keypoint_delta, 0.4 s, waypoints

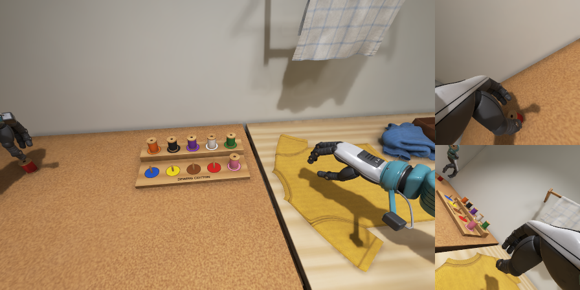R 260 362 343, -33 81 49, -46 -59 67, 24, tips 15 27 124, 21 66 125, 4 66 125. L -561 367 416, 0 100 0, 47 0 -89, 45, tips 15 -17 124, 21 -77 125, 4 -77 125. Base. Head 0 40. Camera 1259, 0 64 76, 100 0 0

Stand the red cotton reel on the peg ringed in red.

R500500500502503497498498503t500499500i500500500m500500500 L471532501499501504499501493t500500500i500500500m500500500 B500500500
